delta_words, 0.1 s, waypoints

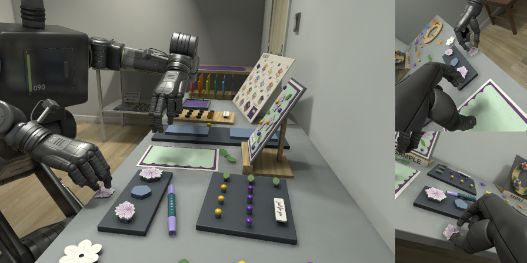R -195 301 528, 40 91 14, 89 -35 -31, 7, tips 15 31 125, 15 62 126, 7 43 74, -9 41 66, -21 39 60. L -81 222 706, -1 100 -4, 28 4 96, 66, tips 15 -6 125, 24 -87 125, 6 -87 125, -10 -40 66, -21 -39 59. Base. Camera 325, 1 32 95, 100 -3 0

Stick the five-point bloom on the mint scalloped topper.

R right 2 down 6 tipaway 0 close 5t501503500i500500500m500500499l499500499 L right 1 ccw 1 close 1t500500499i500500500m500500500r500500499l500500500 B500500500
